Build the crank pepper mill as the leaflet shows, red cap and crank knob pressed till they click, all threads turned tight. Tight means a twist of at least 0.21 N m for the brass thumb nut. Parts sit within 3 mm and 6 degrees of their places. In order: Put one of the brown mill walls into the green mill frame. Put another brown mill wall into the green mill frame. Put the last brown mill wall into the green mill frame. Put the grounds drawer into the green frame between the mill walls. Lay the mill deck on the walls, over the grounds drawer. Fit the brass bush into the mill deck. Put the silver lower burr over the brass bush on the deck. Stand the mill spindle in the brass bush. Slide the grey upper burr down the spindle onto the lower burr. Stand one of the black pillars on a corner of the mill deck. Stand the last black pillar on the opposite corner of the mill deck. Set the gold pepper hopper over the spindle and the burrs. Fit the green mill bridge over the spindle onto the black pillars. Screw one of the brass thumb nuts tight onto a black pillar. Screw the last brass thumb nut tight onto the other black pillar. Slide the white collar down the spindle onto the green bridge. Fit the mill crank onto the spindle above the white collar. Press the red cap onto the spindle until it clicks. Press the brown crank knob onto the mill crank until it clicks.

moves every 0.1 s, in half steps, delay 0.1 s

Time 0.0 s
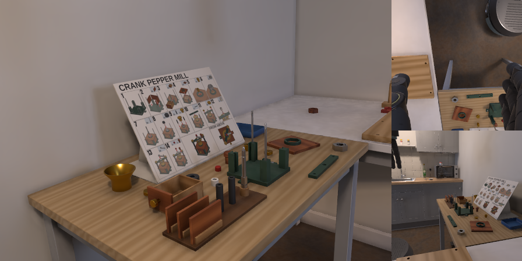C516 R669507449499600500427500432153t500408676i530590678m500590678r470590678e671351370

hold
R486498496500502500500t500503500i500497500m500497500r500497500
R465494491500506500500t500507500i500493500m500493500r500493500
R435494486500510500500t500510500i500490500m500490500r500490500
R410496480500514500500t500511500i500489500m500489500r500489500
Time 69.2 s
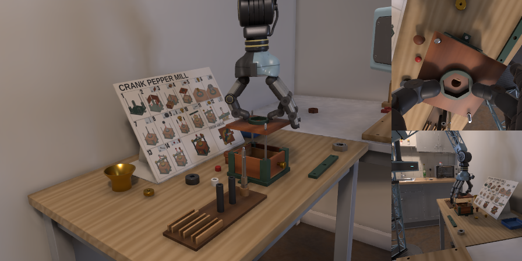C516 R537565472502600500595498468046t500464659i530595676m500533661r470595676e534402401

R501560498
R500558500
R502548501
R502534501
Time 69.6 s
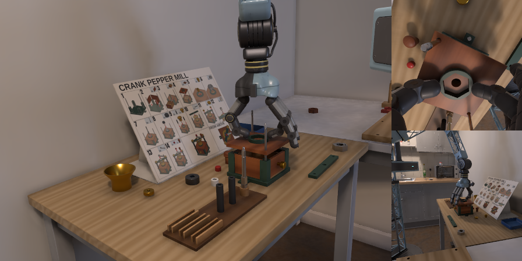C516 R537577472502600500595498468046t500464659i530595676m500533661r470595676e532410407

R502516501
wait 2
R502498501t500505498m500491497
R500496500t500500499m500499500
R500490500t500499501m500501500
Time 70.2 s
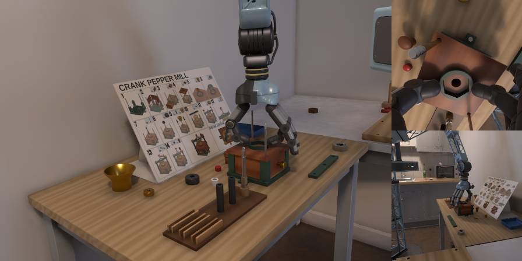C516 R537581472502600500595498468046t500463659i530595676m500533661r470595676e532413410

R500484500t500499502
R499474504500498500500t500499503m500502500
R500466514t500495507i500514492m500506506r500514492
R499472540500496500500t500497505i500517491r500517491
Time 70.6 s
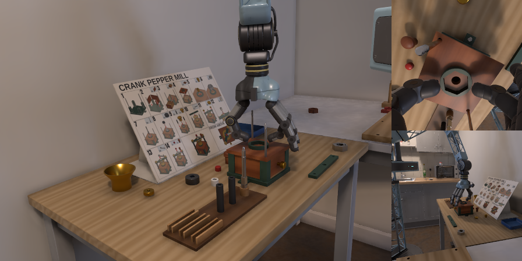C516 R537577472502600500595498469048t500462660i530595676m500533661r470595676e532411409

R498486568500492500500t500498502i500520488r500520488
R497500592499488502500i500516489r500516489
R497506602501488503500i500513490r500513490
R498510604501486503500
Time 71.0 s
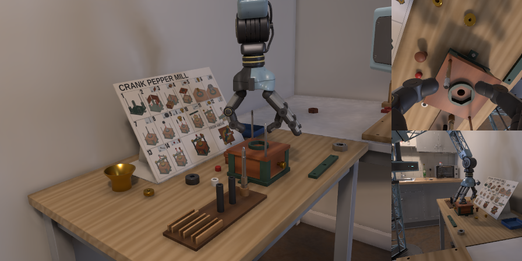C516 R536574485501600500597499474057t500459665i530615665m500539666r470615665e534414413

R497516602502486501500i500505495r500506495e510556553
R495526598502486501500e509566554
R495536590501486503500i500502498e515568556
R498546575501488503500t500499500
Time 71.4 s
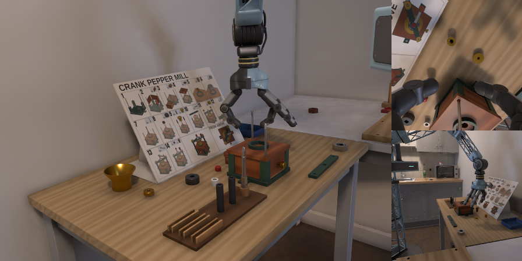C516 R536577506501600500599499484056t500460664i530623658m500539666r470624658e536426424

R500552558503492502500
R497552534503494502500
R497544515
R501526506502498501500
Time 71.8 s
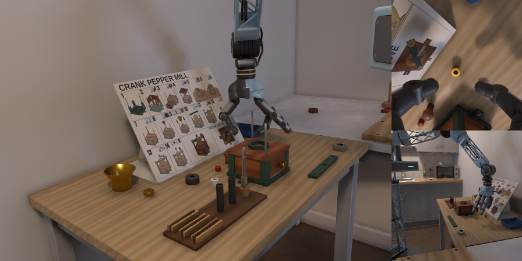C516 R535587519500600500600500491057t500459664i530625656m500539666r470624657e539440434

hold
R499500497
hold
hold
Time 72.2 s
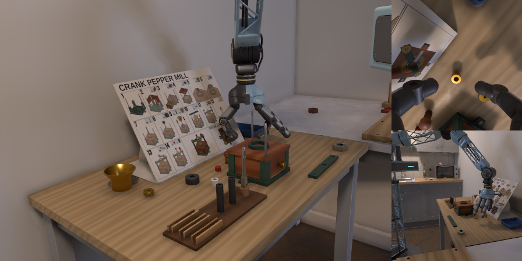C516 R535591519500600500600500492057t500459664i530625656m500539666r470624657e539442435

hold
R500500500t500504495m500496495
R500502500t500505494m500495494
R500504500m500495494
R500504500m500496497
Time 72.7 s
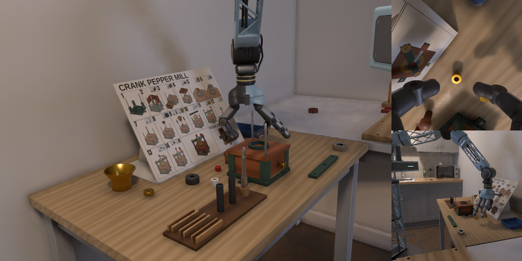C516 R535591520500600501600500492048t500463659i530625656m500534661r470624657e539442435

R500504500t500501499m500496499
R501504498t500501500m500495500
R501504498t500502501m500495500
R502504501t500503501m500495500
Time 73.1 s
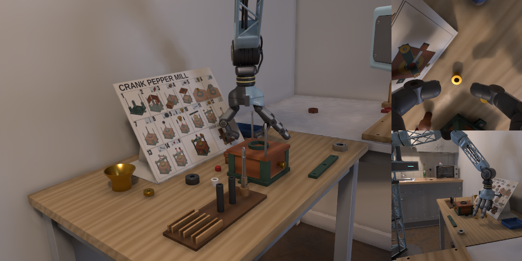C516 R535592519500600501600500492043t500464657i530625656m500530660r470624657e539443435

R502510501m500495500
R501516498t500504500m500495500
R501518498t500506500m500495500
R500516500m500495500
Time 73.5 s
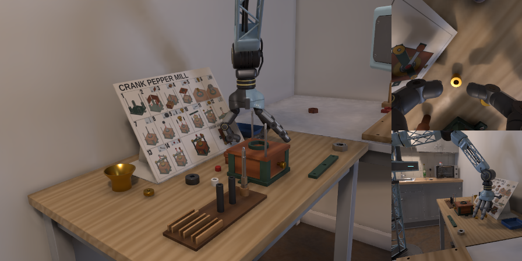C516 R535595519500600500600500492034t500468658i530625656m500524660r470624657e539444436

R500514500t500505500m500495500
R500510500t500504500m500495500
Rt500504500m500495500
Rt500504500m500495500
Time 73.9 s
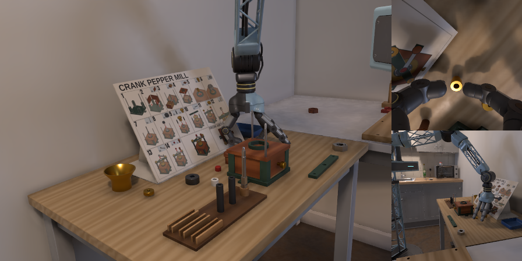C516 R535597519500600501600500492023t500473658i530625656m500519660r470624657e539447436

Rt500505499m500495500
Rt500505499m500495500
Rt500505499m500495500
Rt500505500m500495500
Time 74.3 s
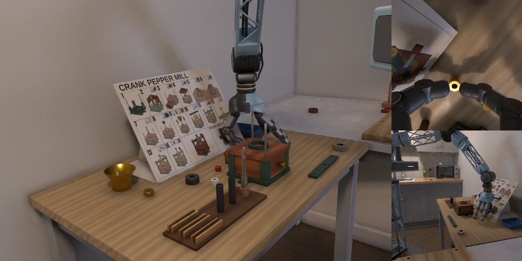C516 R535597519500600501600500492013t500477658i530625656m500513660r470624657e539447436

Rt500501499i500499501m500497498r500499500
Rt500503498i500494505m500494496r500496504
Rt500505496i500493506m500490493r500493506
Ri500493506r500492506
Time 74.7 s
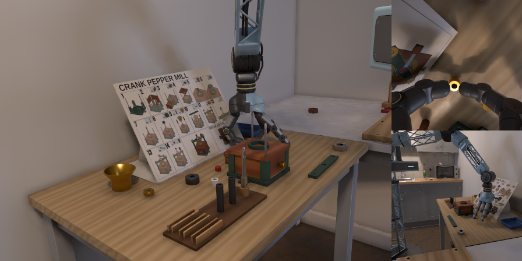C516 R535597519500600501600500492012t500478658i530622659m500513660r470623659e539447436

Rt500507496i500492506m500489494r500492506
R500498500i500492506m500489495r500492506
Ri500492506r500492505
R500496500i500492505r500492505
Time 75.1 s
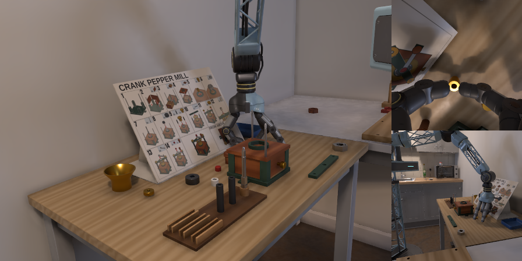C516 R535597519500600501600500492012t500477658i530613666m500513660r470613666e539447436

R500492500i500492505r500492505
R500478500i500492505r500492505
R499460497i500492505r500492505
R496436495499500497500i500492504r500492504
